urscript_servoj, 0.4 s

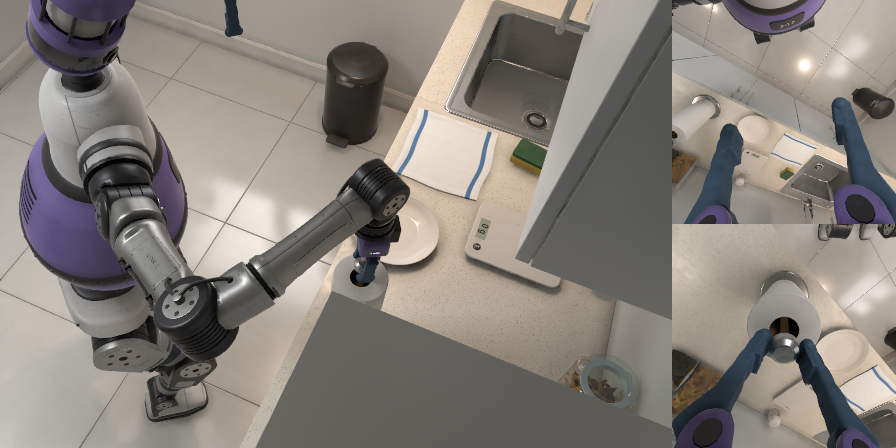R joints -17 111 37 92 -68 106 -149, 404 -502 1184, 0 0 -100, 27 96 0, 30. L joints 163 -6 -114 57 -14 110 -119, 305 -48 1399, 0 0 -100, 0 100 0, 100. Torso joints 237. Camera 68 -1007 2153, 27 51 -82, 92 -38 7
servoj([-0.2961, 1.9440, 0.6388, 1.6063, -1.1906, 1.8549, -2.6044]) # right
rq_move(179) # right
servoj([2.8377, -0.1047, -1.9881, 0.9990, -0.2501, 1.9119, -2.0837]) # left
rq_move(0) # left
set_torso([0.237])

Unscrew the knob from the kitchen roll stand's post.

servoj([-0.2948, 1.9427, 0.6379, 1.6079, -1.1897, 1.8559, -2.6013]) # right
rq_move(133) # right
